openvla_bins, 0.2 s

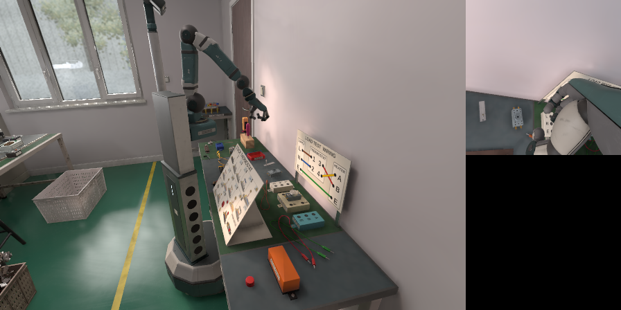R 147 -197 1284, -8 83 55, 93 25 -25, 17, tips 17 24 106, 17 69 108, 6 44 74. Base. Camera 1491, -4 -91 -40

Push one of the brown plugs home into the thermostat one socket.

129 128 128 128 128 128 47 128 128 128 128 128 128 128 128 128 143 127 106
